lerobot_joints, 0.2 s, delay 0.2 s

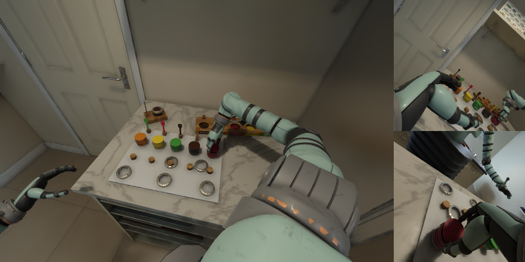R joints -1 67 5 88 141 -112 -56, 317 -468 66, 0 1 -100, 1 100 1, 33, tips 12 6 105, 12 67 105, 5 37 59. L joints 42 23 -31 63 146 -67 17, 511 2 150, -50 -86 -3, -86 50 0, 68, tips 13 1 104, 18 -80 105, 4 -80 105. Torso joints 332. Base. Head -48 41. Camera 73 -65 588, 48 -56 -68, -74 -67 3
{"right_j1.pos": -1.2, "right_j2.pos": 67.3, "right_j3.pos": 4.6, "right_j4.pos": 88.3, "right_j5.pos": 141.1, "right_j6.pos": -112.0, "right_j7.pos": -55.9, "right_grip.pos": 41, "right_thumb_x.pos": 12.3, "right_thumb_y.pos": 6.3, "right_thumb_z.pos": 104.6, "right_index_x.pos": 12.5, "right_index_y.pos": 67.0, "right_index_z.pos": 105.5, "right_middle_x.pos": 5.0, "right_middle_y.pos": 37.0, "right_middle_z.pos": 59.4, "left_j1.pos": 42.4, "left_j2.pos": 22.9, "left_j3.pos": -31.3, "left_j4.pos": 63.3, "left_j5.pos": 146.2, "left_j6.pos": -66.6, "left_j7.pos": 16.7, "left_grip.pos": 84, "left_thumb_x.pos": 12.7, "left_thumb_y.pos": 0.7, "left_thumb_z.pos": 104.4, "left_index_x.pos": 17.7, "left_index_y.pos": -79.6, "left_index_z.pos": 105.1, "left_middle_x.pos": 3.5, "left_middle_y.pos": -80.0, "left_middle_z.pos": 105.2, "t1.pos": 332.1, "forward.pos": 0.0, "left.pos": 0.0, "turn_left.pos": 0.0, "pan.pos": -47.9, "tilt.pos": 40.9}

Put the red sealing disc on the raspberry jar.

{"right_j1.pos": -0.9, "right_j2.pos": 66.4, "right_j3.pos": 4.1, "right_j4.pos": 87.6, "right_j5.pos": 139.9, "right_j6.pos": -111.8, "right_j7.pos": -56.8, "right_grip.pos": 36, "right_thumb_x.pos": 12.3, "right_thumb_y.pos": 8.1, "right_thumb_z.pos": 104.6, "right_index_x.pos": 12.6, "right_index_y.pos": 64.5, "right_index_z.pos": 105.4, "right_middle_x.pos": 4.9, "right_middle_y.pos": 37.0, "right_middle_z.pos": 59.3, "left_j1.pos": 42.5, "left_j2.pos": 22.8, "left_j3.pos": -31.3, "left_j4.pos": 63.2, "left_j5.pos": 146.2, "left_j6.pos": -66.6, "left_j7.pos": 16.7, "left_grip.pos": 85, "left_thumb_x.pos": 12.9, "left_thumb_y.pos": 0.5, "left_thumb_z.pos": 104.5, "left_index_x.pos": 17.7, "left_index_y.pos": -79.8, "left_index_z.pos": 105.1, "left_middle_x.pos": 3.5, "left_middle_y.pos": -80.2, "left_middle_z.pos": 105.2, "t1.pos": 332.0, "forward.pos": 0.0, "left.pos": -0.1, "turn_left.pos": 0.0, "pan.pos": -47.8, "tilt.pos": 40.9}
